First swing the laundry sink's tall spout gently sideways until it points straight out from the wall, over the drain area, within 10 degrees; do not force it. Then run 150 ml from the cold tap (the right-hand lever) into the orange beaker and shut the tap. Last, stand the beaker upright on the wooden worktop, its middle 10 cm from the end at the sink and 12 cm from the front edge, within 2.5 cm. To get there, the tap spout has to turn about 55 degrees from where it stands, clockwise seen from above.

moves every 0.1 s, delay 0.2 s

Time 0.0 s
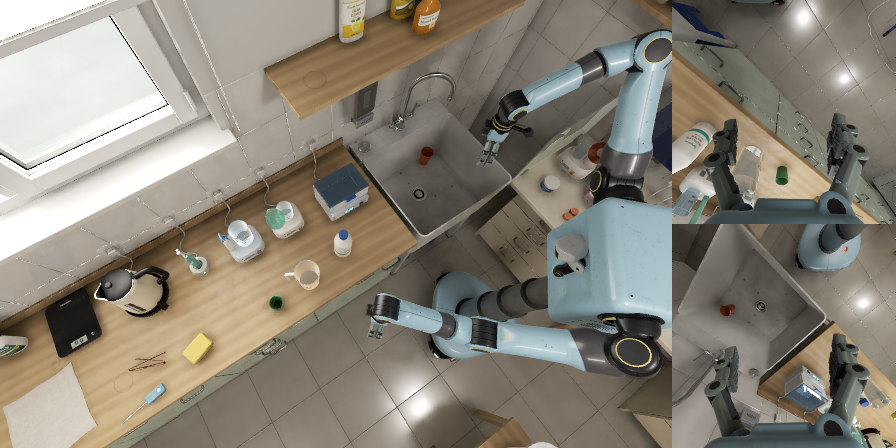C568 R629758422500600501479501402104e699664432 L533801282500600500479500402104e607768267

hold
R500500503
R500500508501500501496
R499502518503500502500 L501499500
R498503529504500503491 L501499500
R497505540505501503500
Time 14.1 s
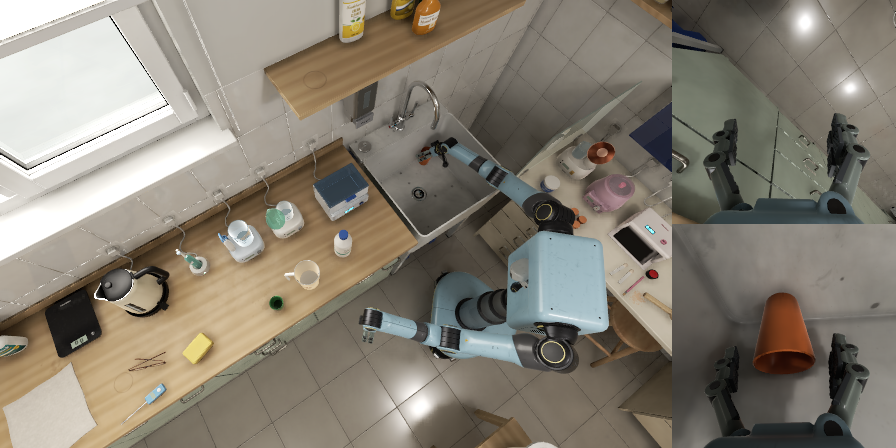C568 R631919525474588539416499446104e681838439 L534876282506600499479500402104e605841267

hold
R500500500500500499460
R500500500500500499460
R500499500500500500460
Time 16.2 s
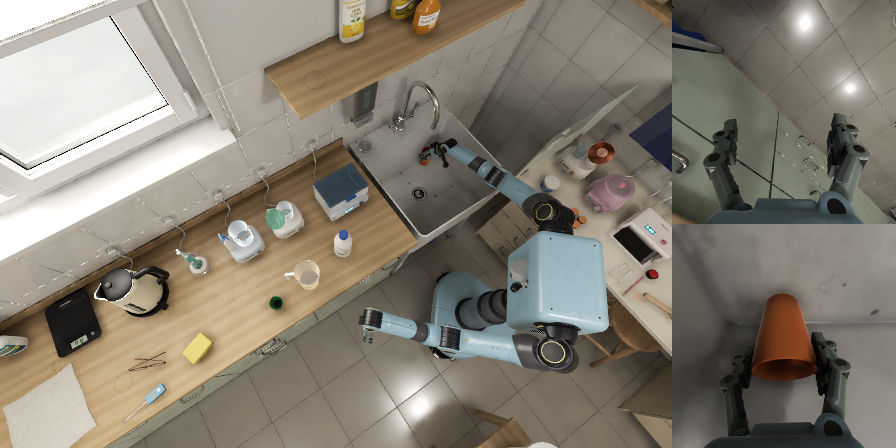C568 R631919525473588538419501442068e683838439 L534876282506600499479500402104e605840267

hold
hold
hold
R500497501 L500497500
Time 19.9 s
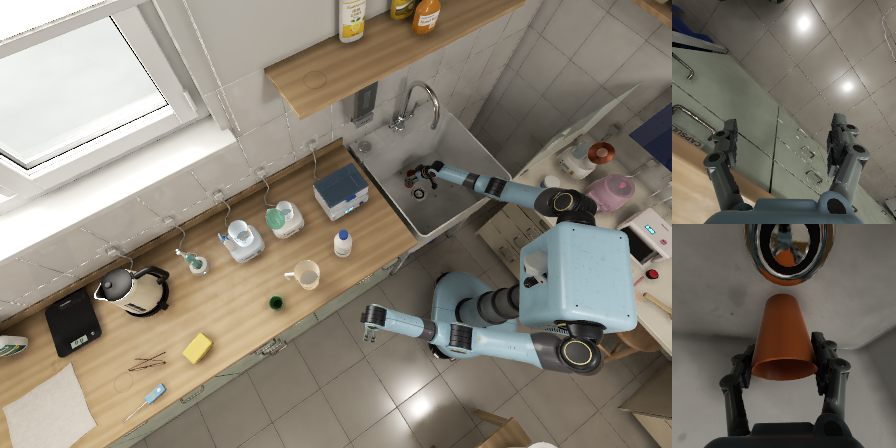C568 R606920488465588532433500426068e674830420 L534853282506600499479500402104e606815267

R500500500
R500501500500500500531
hold
hold
hold
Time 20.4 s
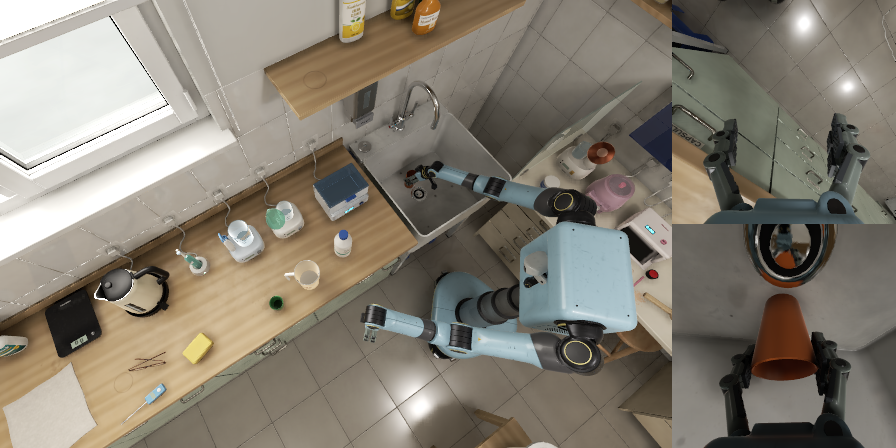C568 R606921488465588532433500426072e673829420 L534853282506600499479500402104e606815267

hold
hold
hold
R499492501
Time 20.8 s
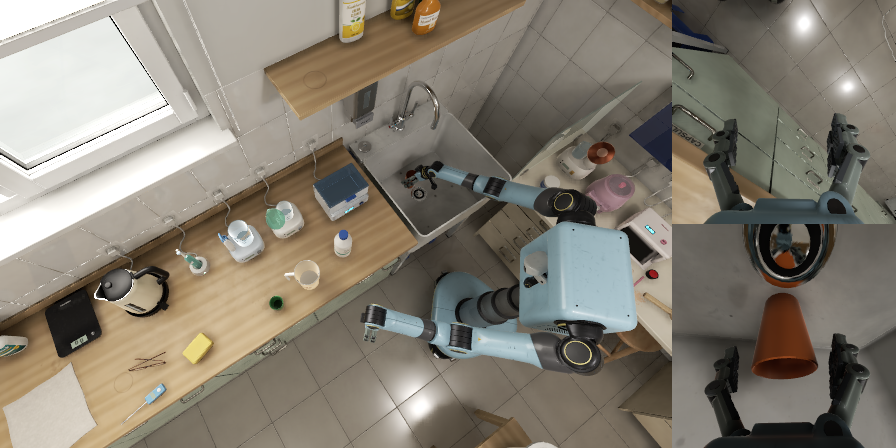C568 R606921488465588532433500426104e673829420 L534853282506600499479500402104e606815267

R498483503500499500500
R498470508501497500500
R498461512501493500494
R502462515503488500500
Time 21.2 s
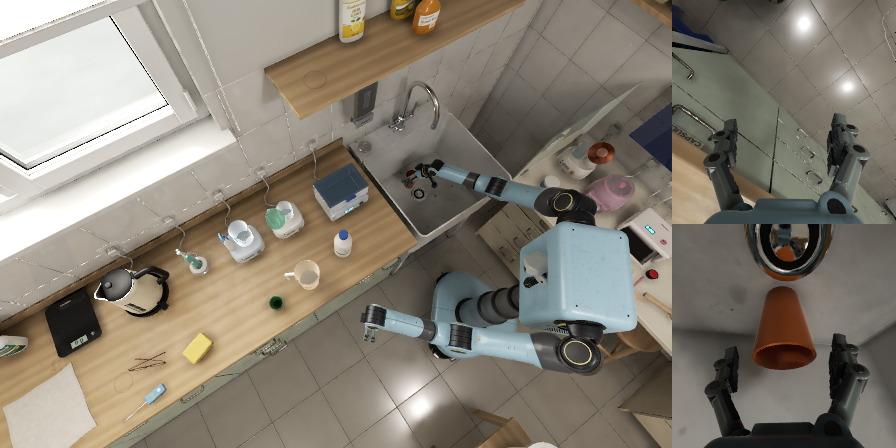C568 R605916488465588531433500425104e675830421 L534853282506600499479500402104e606815267

R506468517504483500492
R509473516505481500500
R509472515505480500496
R510470513505480499500
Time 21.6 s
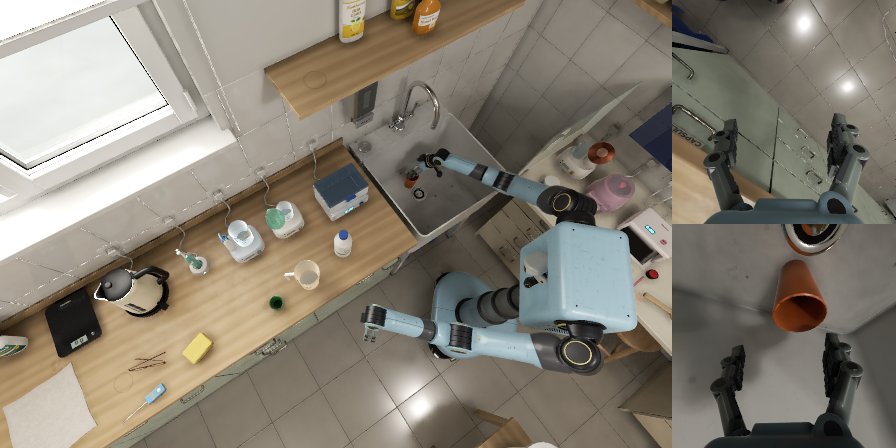C568 R606902494460587529448504415093e684828427 L534853282506600499479500402104e606815267

R511468513505481498495
R511466512506481497500
R512464511506481496494
R511460510506481495500
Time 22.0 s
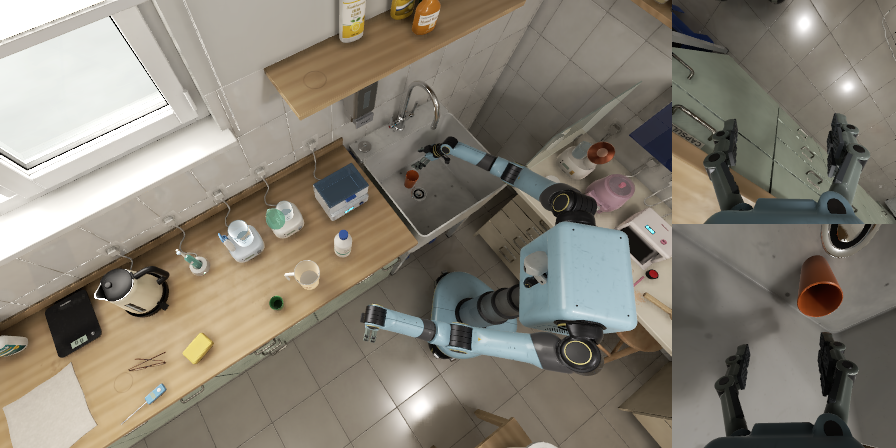C568 R610890500455586523473511404084e692822434 L534853282506600499479500402104e606815267

R511458511506482494495
R509455512507483493500
R508453515509484492494
R505450518511485493500
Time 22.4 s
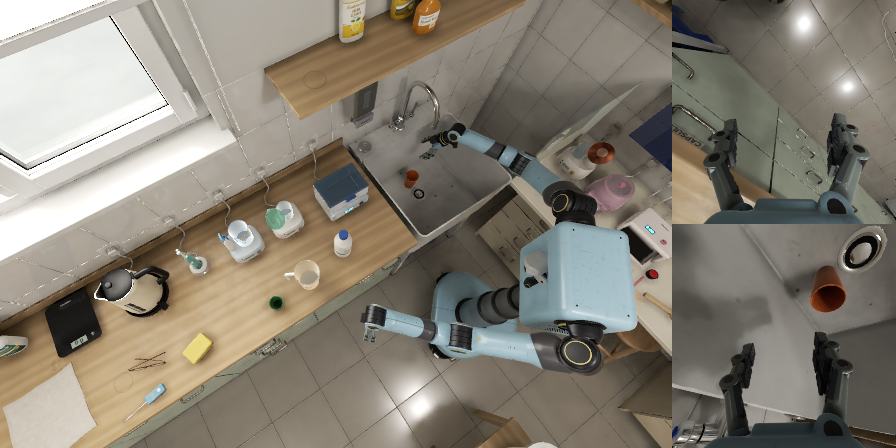C568 R614874504456588519500521402073e698814441 L534853282506600499479500402104e606815267

R502448522512486494495
R497448525514488495500
R493450528516489496495
R489454530517489498500
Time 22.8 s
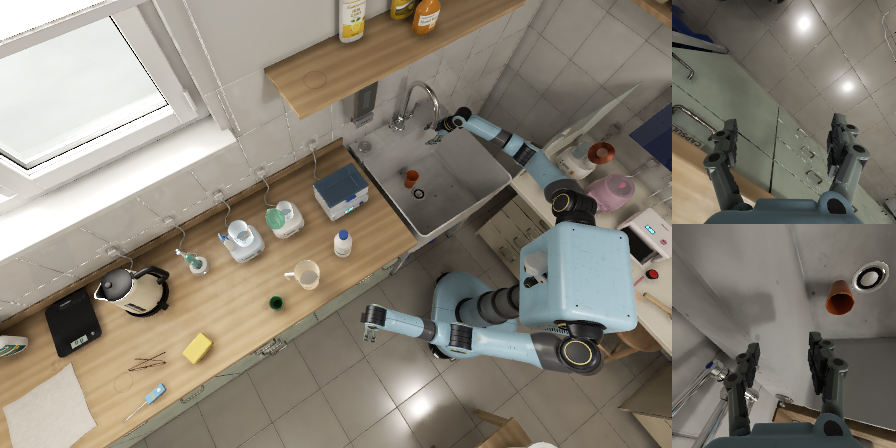C568 R615853511460589524522535409063e699804446 L534853282506600499479500402104e606815267

R486457532517490499495
R481461531518490500500
R476465529518490501496
R474470525518491501500
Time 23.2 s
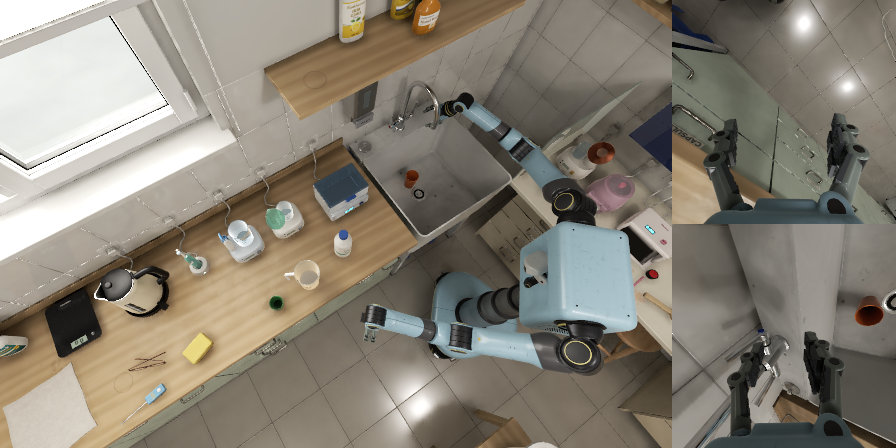C568 R611835524459583537537553423053e693799448 L534853282506600499479500402104e606815267

R473474520516492500500
R478481513513493500500
R485487508509496500500
R493495504505498500500
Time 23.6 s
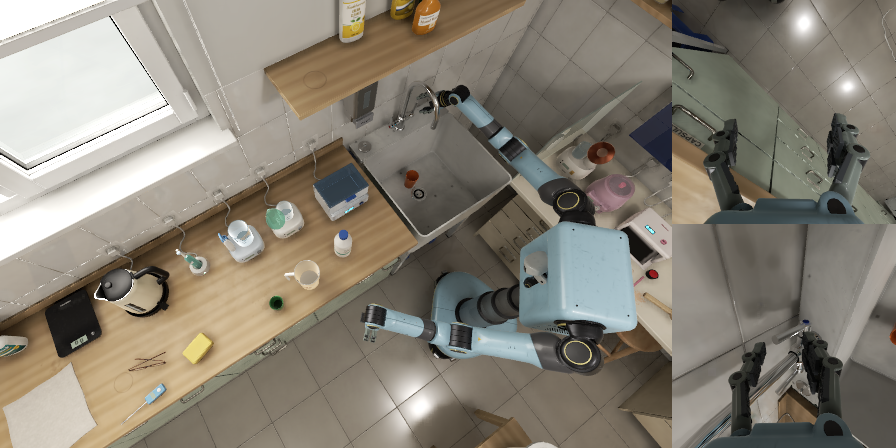C568 R601824533453574549546567443048e680797447 L534853282506600499479500402104e606815267

hold
hold
hold
hold
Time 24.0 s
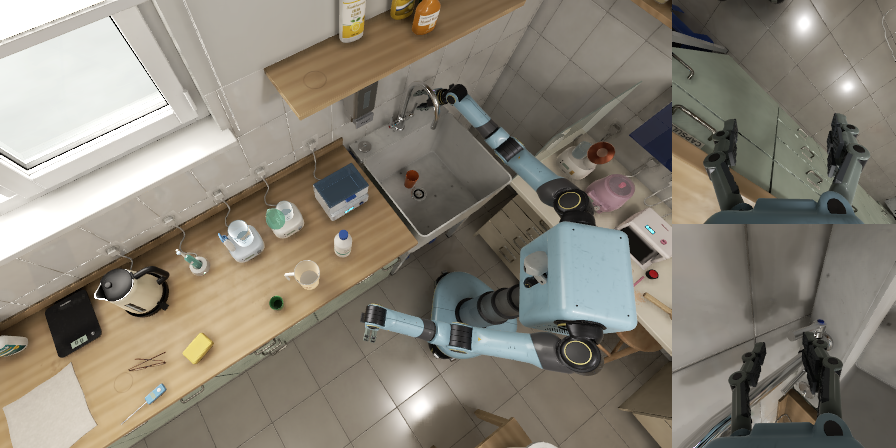C568 R598822535452571552549571448048e676796446 L534853282506600499479500402104e606815267

R500504501
R500510503
R499518506
R498522508
R498520507
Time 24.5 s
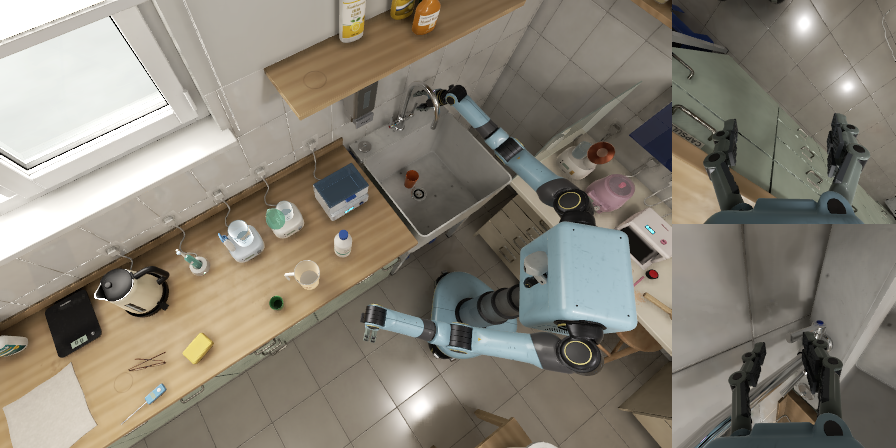C568 R598824535452571552548571448048e675796446 L534853282506600499479500402104e606815267

R500515503500501500500
R507510494
R514509483
R518509478 L501499500
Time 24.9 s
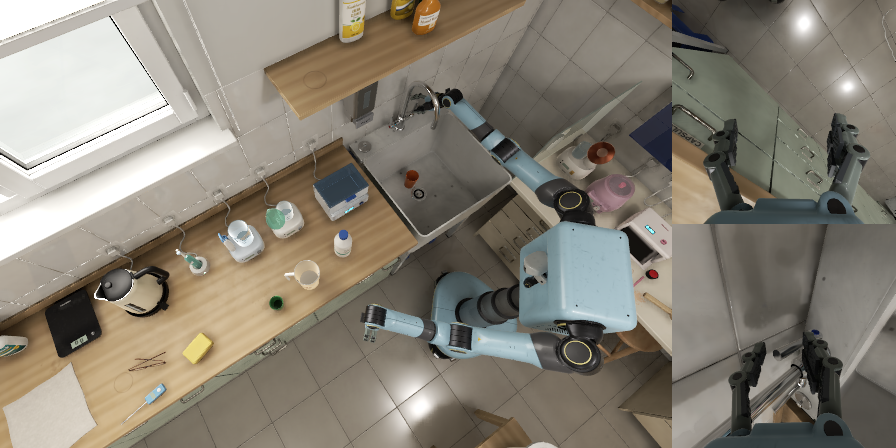C568 R597832538452571551548570448048e672796444 L534853282506600499479500402104e606815267

R517511478499500500497
R511511486
R504507495
R499498501
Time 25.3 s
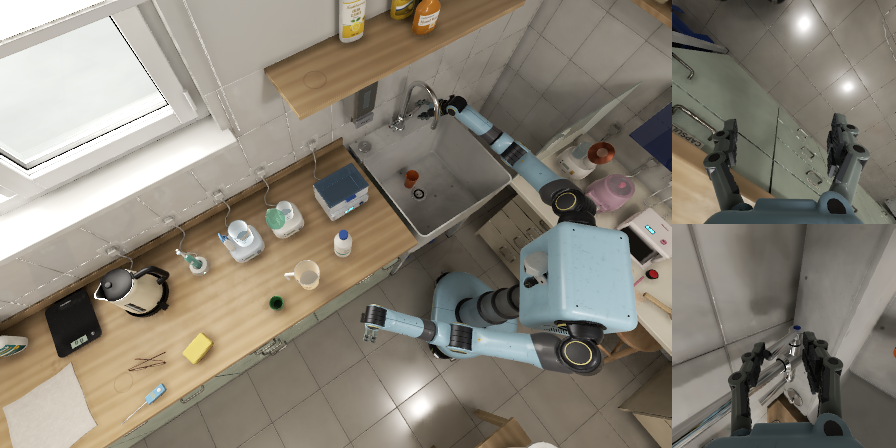C568 R602834531452570553547572449049e686803446 L534853281506600499479500402104e606815267

R497491503
R496484504
R496483504
R498489503
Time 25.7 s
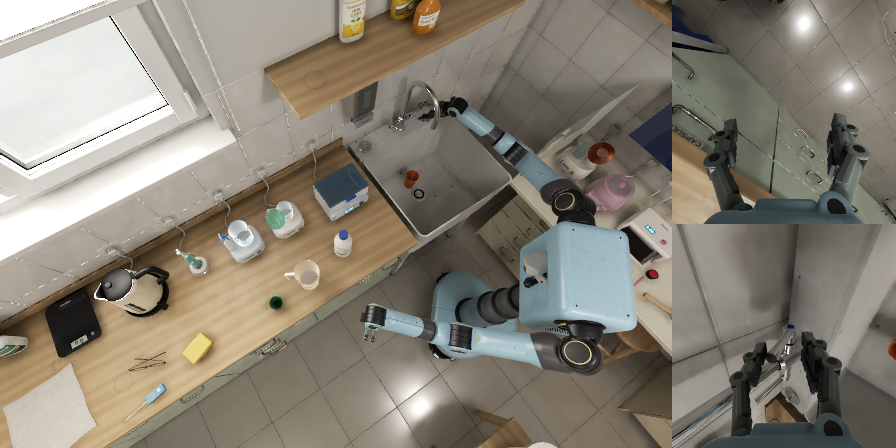C568 R603834530452571552548571448046e687803446 L534853282506600499479500402104e606815267

hold
R500499500
hold
hold
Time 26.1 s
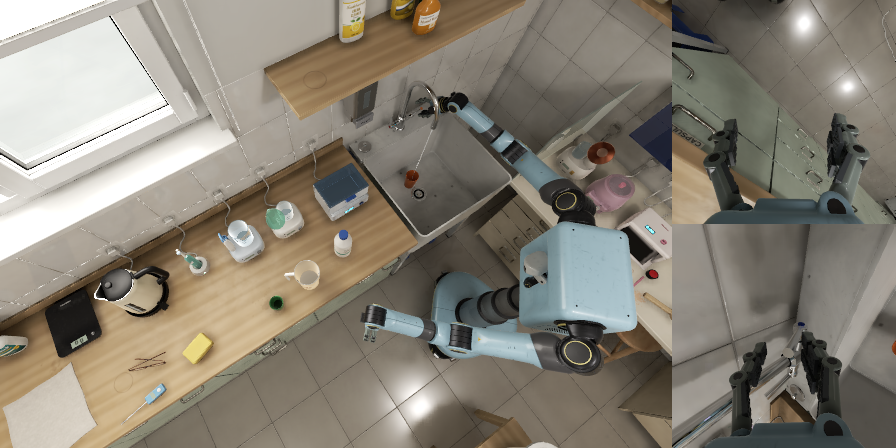C568 R601830531452571552548570448046e685801446 L534853282506600499479500402104e606815267

hold
hold
hold
hold
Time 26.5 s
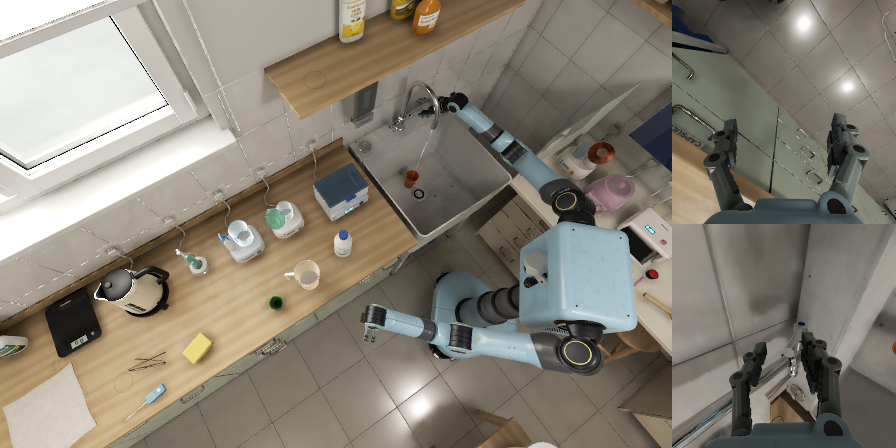C568 R601829531452571552548571448046e684801446 L534853282506600499479500402104e606815267

hold
hold
hold
hold
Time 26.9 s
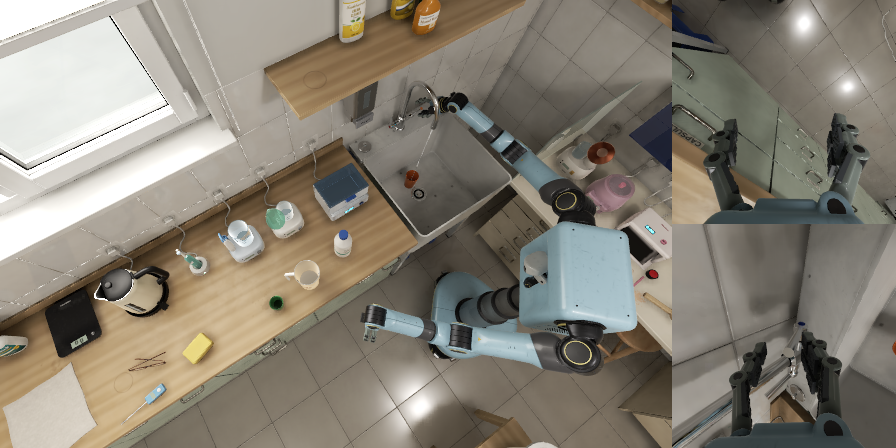C568 R601830531452571552548571448046e684801446 L534853282506600499479500402104e606815267

hold
hold
hold
hold
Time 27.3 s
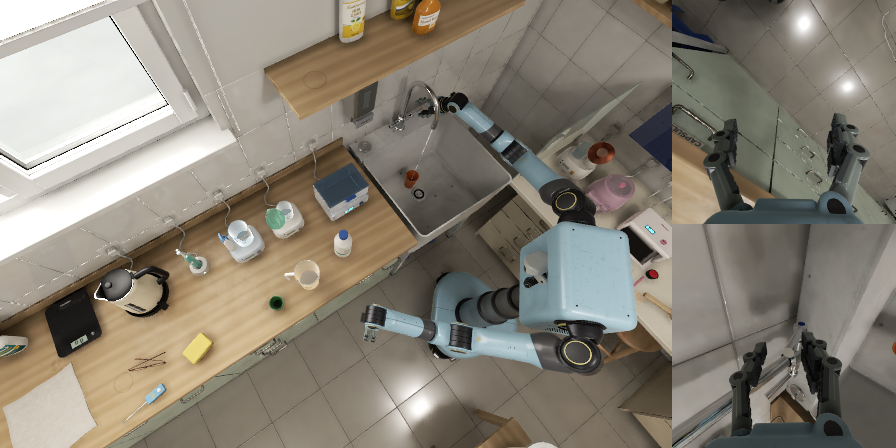C568 R601830531452571552548571448046e684801446 L534853282506600499479500402104e606815267

hold
hold
hold
hold
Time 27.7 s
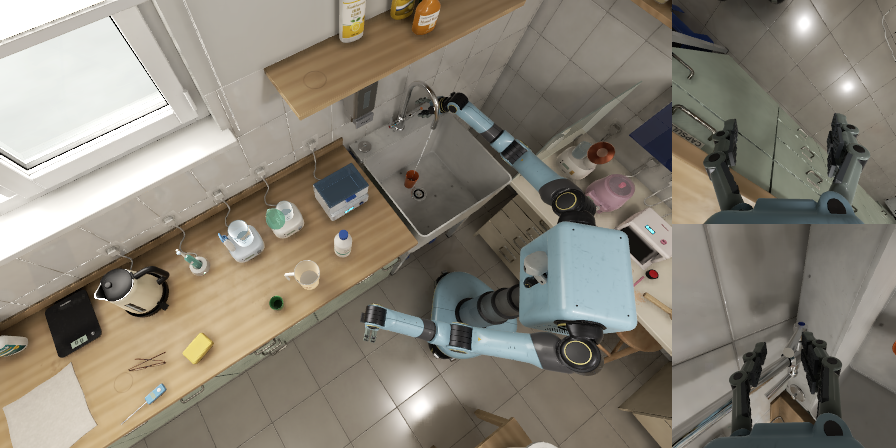C568 R601830531452571552548571448046e684801446 L534853282506600499479500402104e606815267

hold
hold
hold
hold
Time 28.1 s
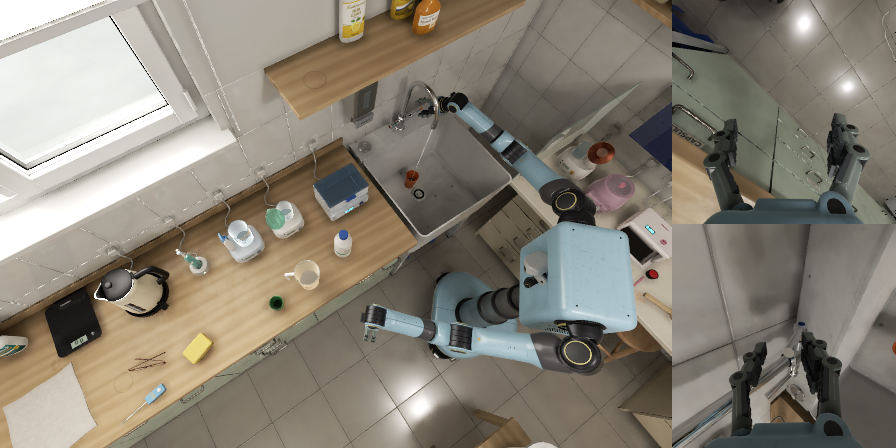C568 R601830531452571552548571448046e684801446 L534853282506600499479500402104e606815267

hold
hold
hold
hold
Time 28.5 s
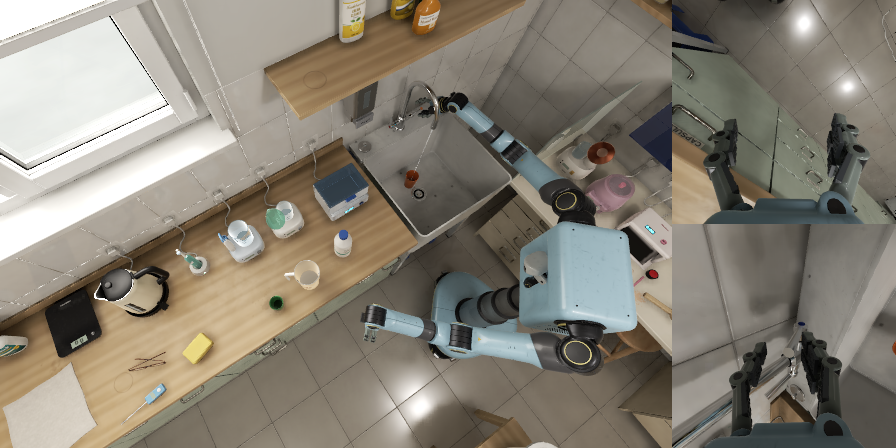C568 R601830531452571552548571448046e684801446 L534853282506600499479500402104e606815267

hold
hold
hold
hold
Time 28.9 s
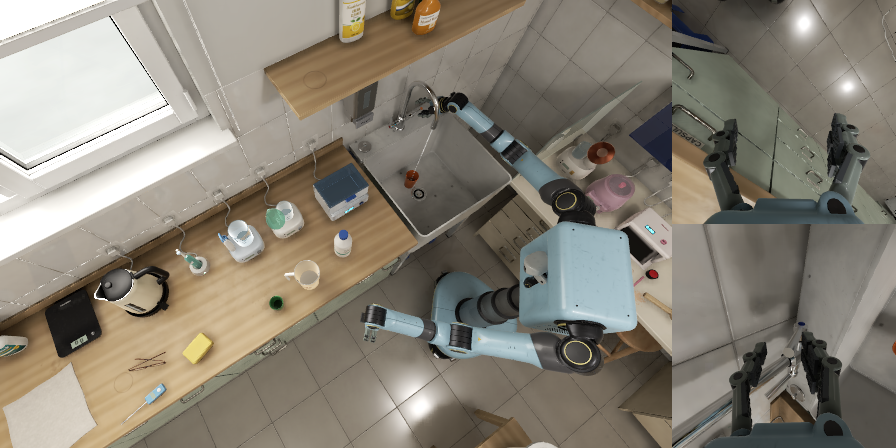C568 R601830531452571552548571448046e684801446 L534853282506600499479500402104e606815267

hold
hold
hold
hold
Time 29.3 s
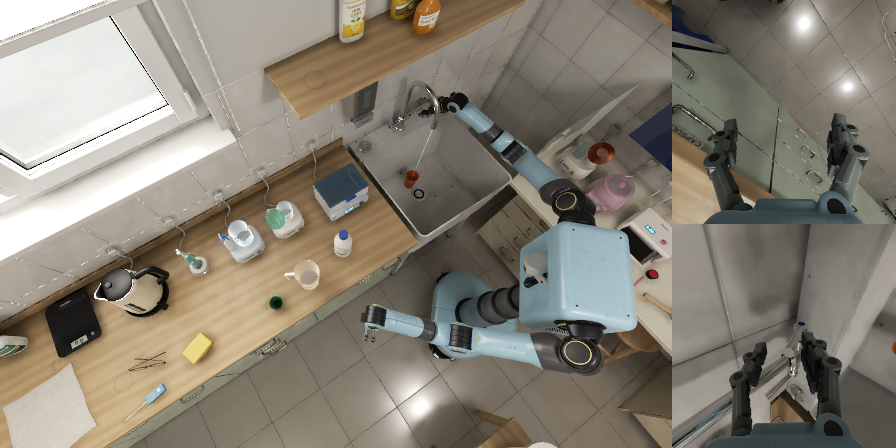C568 R601830531452571552548571448046e684801446 L534853282506600499479500402104e606815267

hold
hold
hold
hold
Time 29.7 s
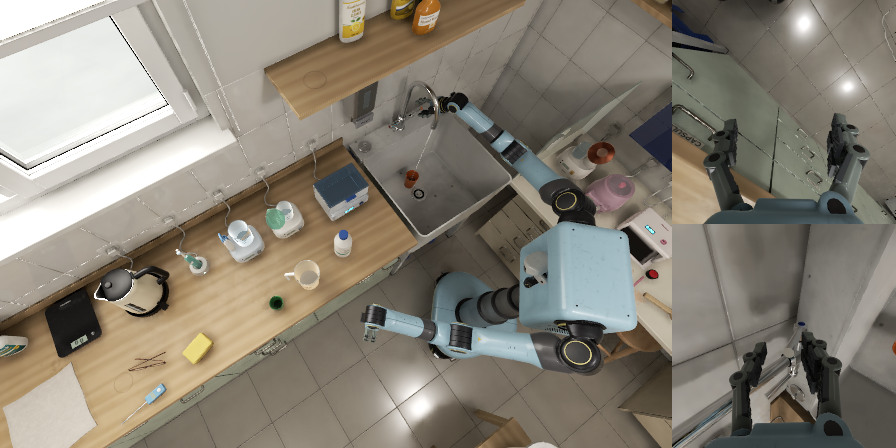C568 R601830531452571552548571448046e684801446 L534853282506600499479500402104e606815267

hold
hold
hold
hold
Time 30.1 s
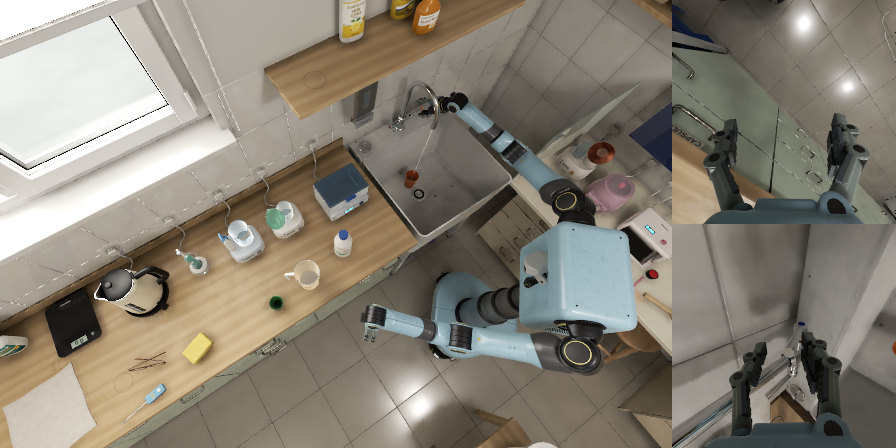C568 R601830531452571552548571448046e684801446 L534853282506600499479500402104e606815267

hold
hold
hold
hold
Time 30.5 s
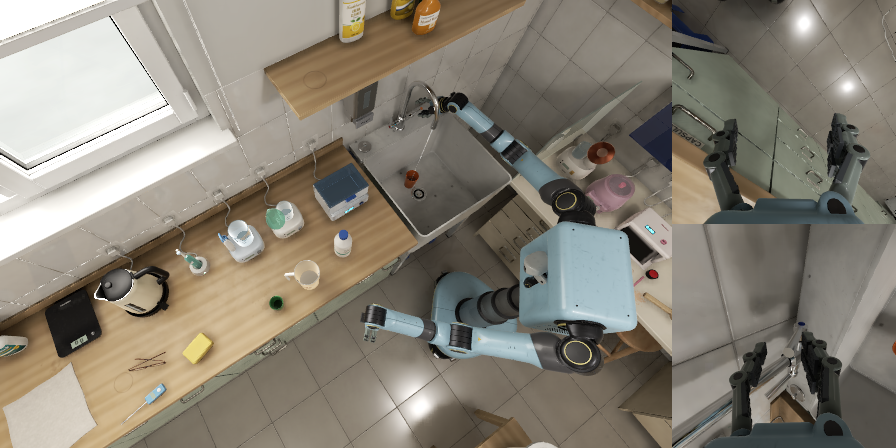C568 R601830531452571552548571448046e684801446 L534853282506600499479500402104e606815267

hold
hold
hold
hold
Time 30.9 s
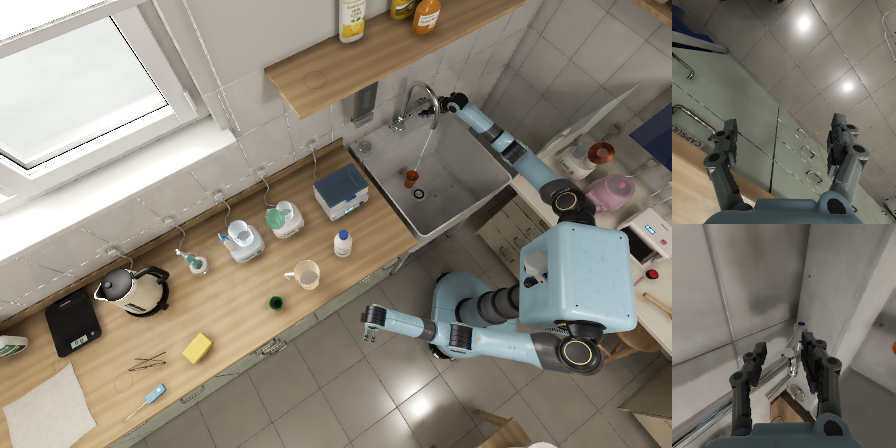C568 R601830531452571552548571448046e684801446 L534853282506600499479500402104e606815267

hold
hold
hold
hold
